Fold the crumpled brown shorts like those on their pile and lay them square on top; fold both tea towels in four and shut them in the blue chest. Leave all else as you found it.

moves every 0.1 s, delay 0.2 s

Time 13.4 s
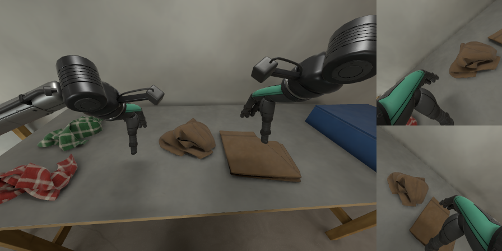C537 R548552323499600501493499600096t515488623i521606624m504606625r487607622l472604602e615497243 L463564323500600500507500400096t515512623i521394624m504394625r487393622l472396602e389543265 E496526

hold
E491500
E467501
E433502
E398503
E373504
E363504
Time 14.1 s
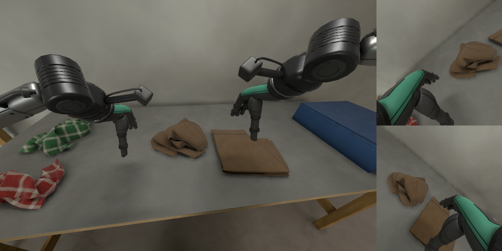C537 R534552329499600500479499598096t515488623i521606624m504606625r487607622l472604602e612497259 L449564316500600500521500402096t515512623i521394624m504394625r487393622l472396602e385543249 E487527

E369504
E392503
E427502
hold
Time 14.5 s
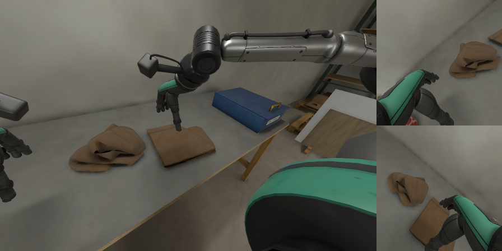C535 R476552332499600500432499573096t515488623i521606624m504606625r487607622l472604602e579498312 L410565278500600500568500427096t515512623i521394624m504394625r487393622l472396602e390543187 E456528

hold
hold
hold
hold
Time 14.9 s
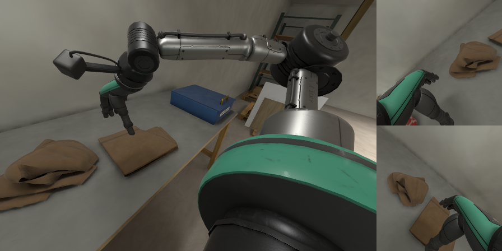C533 R457553325499600500419499559096t515488623i521606624m504606625r487607622l472604602e562499326 L403565260500600500581500441096t515512623i521394624m504394625r487393622l472396602e399544167 E445528

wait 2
E511502
E535505
E569510
E604515
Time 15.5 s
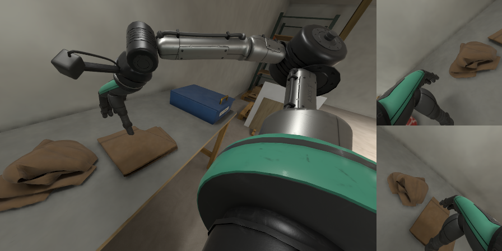C534 R460553327499600500421499562096t515488623i521606624m504606625r487607622l472604602e565498323 L404565263500600500579500438096t515512623i521394624m504394625r487393622l472396602e397544170 E447528

E631518
E645520
E644520
E628518
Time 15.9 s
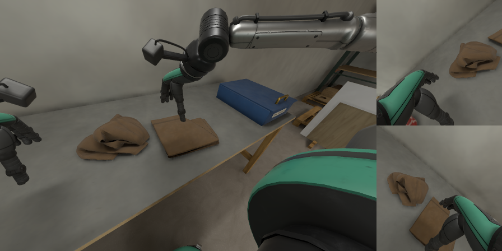C541 R510550335499600500458499591096t515488623i521606624m504606625r487607622l472604602e601496284 L430562304500600500542500409096t515512623i521394624m504394625r487393622l472396602e383541223 E474532

E599514
E561508
hold
hold
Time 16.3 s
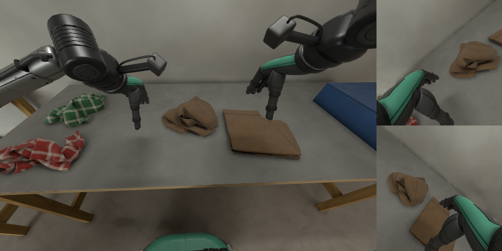C546 R557548320500600501502499600096t515488623i521606624m504606625r487607622l472604602e616494234 L472561327500600500498500400096t515512623i521394624m504394625r487393622l472396602e393539276 E501536

hold
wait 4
R502499501500501500500
R508497502501502501500
R516495504502505501500
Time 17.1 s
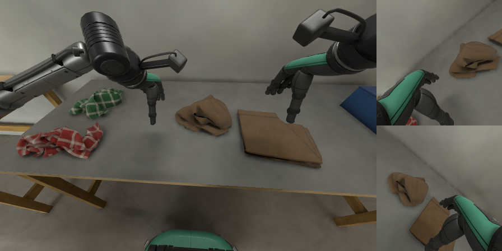C546 R560548318500600501506499600096t515488623i521606624m504606625r487607622l472604602e617494230 L475561328500600500494500400096t515512623i521394624m504394625r487393622l472396602e395539281 E503536

R525494507503508502500
R533494508504511503500
R540494509504512504500
R545497509504514505500
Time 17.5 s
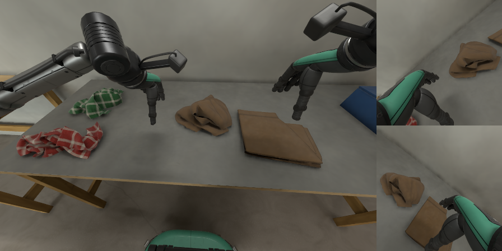C546 R568546320497600504514497599096t515488623i521606624m504606625r487607622l472604602e620499227 L475561328500600500494500400096t515512623i521394624m504394625r487393622l472396602e395539281 E503536

R549501508503516506500
R549507508502517506500
R546514508501517507500
R541522509500516508500
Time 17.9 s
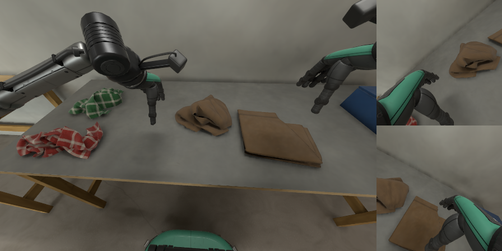C546 R586546324490599510534494594096t515488623i521606624m504606625r487607622l472604602e626514223 L475561328500600500494500400096t515512623i521394624m504394625r487393622l472396602e395539281 E503536

R532529510499515508500e504560511
R520535514497513508500e499556519
R507538517495511507500e493553527
R492536522495507506500e487550535
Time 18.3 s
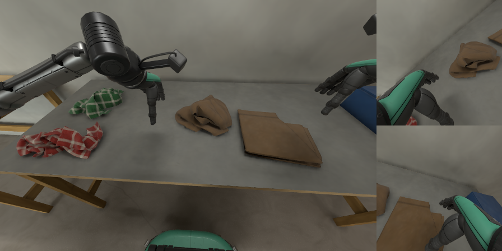C546 R600555327481597512554500584096t515488623i521606624m504606625r487607622l472604602e628537226 L475560328500600500494500400096t515512623i521394624m504394625r487393622l472396602e395539281 E503536

R478537524494505504500e482546541
R466532527493502502500e476540547
R456524528494500500500
R448517527495499498500
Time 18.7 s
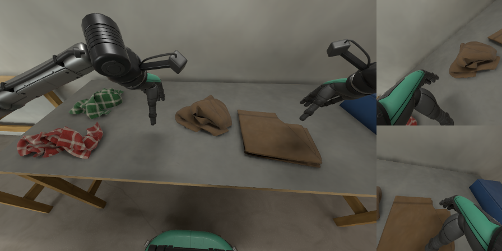C546 R595571337474596506561512578096t515488623i521606624m504606625r487607622l472604602e621556243 L475561328500600500494500400096t515512623i521394624m504394625r487393622l472396602e395539281 E503536

R443509525496498495500
R441501522497496493500
R442495519499496492500
R446491515500496492500
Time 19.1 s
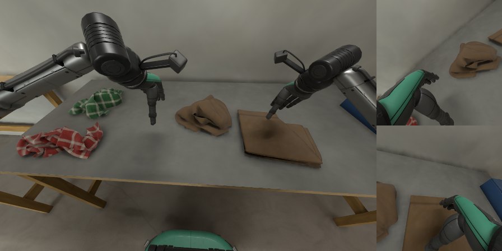C546 R574577347478598498560515579096t515488623i521606624m504606625r487607622l472604602e607563263 L475561328500600500494500400096t515512623i521394624m504394625r487393622l472396602e395539281 E503536

R451489511501496491500
R457487508502496491500
R463487506503497492500
R471489504503498494500
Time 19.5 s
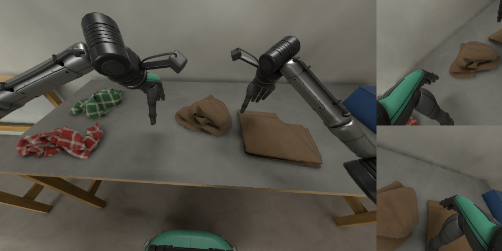C546 R553574353491600497556508582096t515488623i521606624m504606625r487607622l472604602e593561277 L475561328500600500494500400096t515512623i521394624m504394625r487393622l472396602e395539280 E503536

R480492502502499496500
R488494500501499497500
R495497500
R499499500
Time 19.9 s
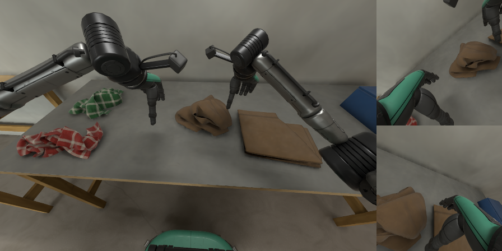C546 R543569354499600500555501584096t515488623i521606624m504606625r487607622l472604602e587559282 L475561328500600500494500400096t515512623i521394624m504394625r487393622l472396602e395539281 E503536

hold
hold
R499514500500502500500
R499529501500503500500e502510495
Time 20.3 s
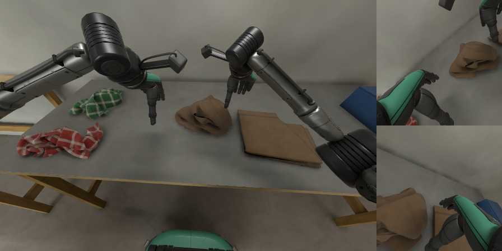C546 R542569355500600500554500584096t515488623i521606624m504606625r487607622l472604602e586558282 L475561328500600500494500400096t515512623i521394624m504394625r487393622l472396602e395539280 E503536

R499538502500504500500
R500537503500504501500
R500536502500504501500
R499535502500504500500
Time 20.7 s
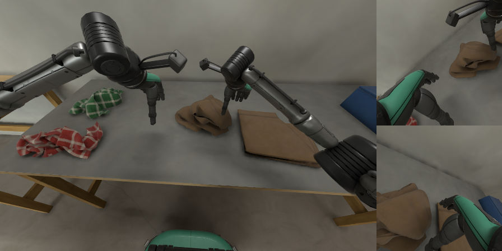C546 R542582355500600500558500581096t515488623i521606624m504606625r487607622l472604602e586563280 L475561328500600500494500400096t515512623i521394624m504394625r487393622l472396602e395539280 E503536

R499529501
R499523500
R500519500
R500518500
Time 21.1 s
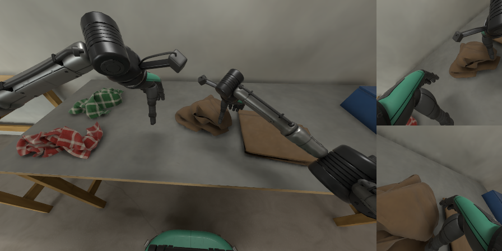C546 R542594356500600500561500579096t515488623i521606624m504606625r487607622l472604602e586568277 L475561328500600500494500400096t515512623i521394624m504394625r487393622l472396602e395539280 E503536

R500512500
R500504499
hold
Rt500502501i500498501m500497500r500497500l500498501
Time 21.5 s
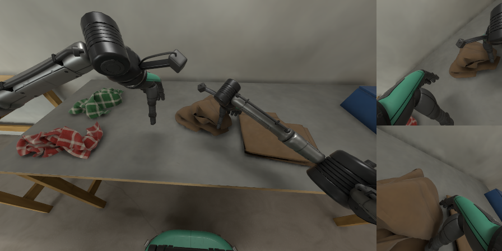C546 R542599356500600500561500579096t515488623i521606624m504606625r487607622l472604602e585570276 L475561328500600500494500400096t515512623i521394624m504394625r487393622l472396602e395539280 E503536

Rt500505501i500495501m500495500r500495500l500497502
Rt500504501m500495500r500495500
R500500500t500506501i500494501m500495500r500495500
Rt500506500i500495500m500495500r500495500l500497502
Ri500495500m500495500r500495500l500496502
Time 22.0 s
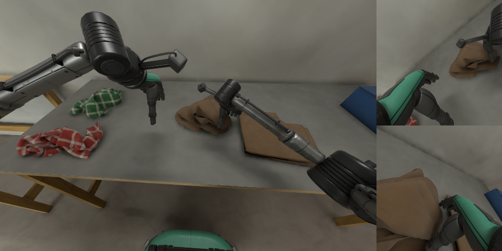C546 R542599356500600500561500579093t515493624i521600625m504601625r488601622l472601604e586570276 L475561328500600500494500400096t515512623i521394624m504394625r487393622l472396602e395539280 E503536

Rt500504500i500496500m500495500r500495500
Rt500505500i500496500m500495500r500495500
Rt500506500i500496500m500495500r500495500l501498501
Ri500496500m500495500r500495500
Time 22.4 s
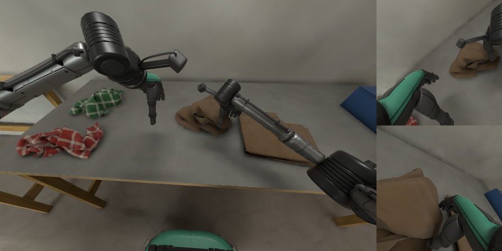C546 R542599356500600500561500579080t515500624i521594626m504594625r488594622l472598606e586570276 L475561328500600500494500400096t515512623i521394624m504394625r487393622l472396602e395539280 E503536

Rt500505500i500496500m500495500r500495500l500498501
Rt500505500i500496500m500495500r500495500l500496502
Rt500505500i500496500m500495500r500495500
Rt500505500i500496500m500495500r500495500l500496502
